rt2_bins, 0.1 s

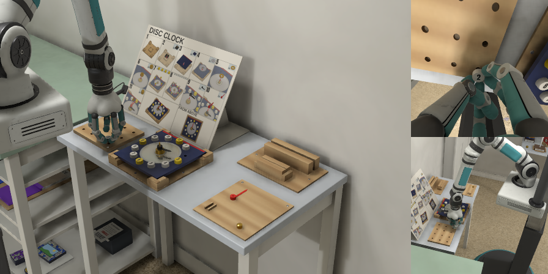R 401 243 38, -1 -2 -100, -51 -86 2, 25, tips 0 28 101, 17 -3 148, 10 13 146, -10 14 146, -16 -5 147. Base. Camera -260 -1207 923, 50 71 -49, 81 -58 -1

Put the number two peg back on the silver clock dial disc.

0 128 128 127 127 127 128 215 128 128 128 128 128 128 128 128 128 128 128 128 128 128 128 128 128 128
